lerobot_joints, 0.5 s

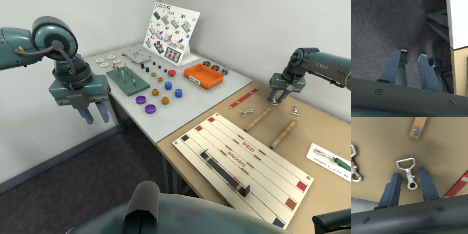R joints 88 52 -104 42 -81 70 -165, 567 -551 13, 13 -6 -99, 44 90 0, 32. L joints 102 41 -93 107 -81 92 -114, 434 154 142, 0 0 -100, 0 -100 0, 32. Torso joints 316. Base. Camera 109 -13 445, 69 -12 -71, -16 -99 0
{"right_j1.pos": 87.5, "right_j2.pos": 52.0, "right_j3.pos": -104.4, "right_j4.pos": 41.6, "right_j5.pos": -80.6, "right_j6.pos": 70.1, "right_j7.pos": -164.7, "right_grip.pos": 29, "left_j1.pos": 101.5, "left_j2.pos": 41.2, "left_j3.pos": -93.3, "left_j4.pos": 106.9, "left_j5.pos": -80.6, "left_j6.pos": 91.5, "left_j7.pos": -114.4, "left_grip.pos": 29, "t1.pos": 315.6, "forward.pos": 0.0, "left.pos": 0.0, "turn_left.pos": 0.0}

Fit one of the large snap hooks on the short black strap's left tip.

{"right_j1.pos": 87.3, "right_j2.pos": 51.9, "right_j3.pos": -104.4, "right_j4.pos": 41.5, "right_j5.pos": -80.5, "right_j6.pos": 69.9, "right_j7.pos": -164.7, "right_grip.pos": 0, "left_j1.pos": 101.5, "left_j2.pos": 41.1, "left_j3.pos": -93.3, "left_j4.pos": 106.8, "left_j5.pos": -80.6, "left_j6.pos": 91.6, "left_j7.pos": -114.4, "left_grip.pos": 29, "t1.pos": 315.4, "forward.pos": 0.0, "left.pos": 0.1, "turn_left.pos": 0.0}
